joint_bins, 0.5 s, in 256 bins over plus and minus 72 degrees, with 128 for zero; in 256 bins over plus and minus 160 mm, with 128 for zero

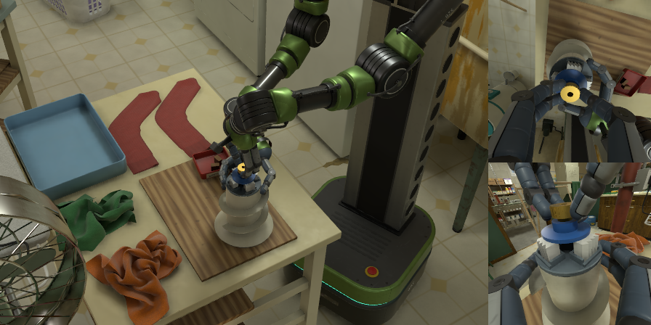R joints 0 1 75 88 -63 -5, 624 -67 158, 90 40 -17, 41 -91 0, 81, tips 0 -50 145, 12 48 145, -12 49 146. L joints -21 41 60 39 -97 103, 627 -64 226, -4 4 -100, -28 -96 -3, 17, tips 0 21 144, 12 -14 146, -12 -14 146. Torso joints 745. Base. Camera 1493 619 1309, -56 -44 -70, -62 79 0

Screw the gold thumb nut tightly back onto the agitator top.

128 128 128 128 128 128 134 128 128 128 128 128 128 128 128 128 127 137 111 126 113 97 4 128 128 128 128 128 128 128 128 128 128 128 128 128
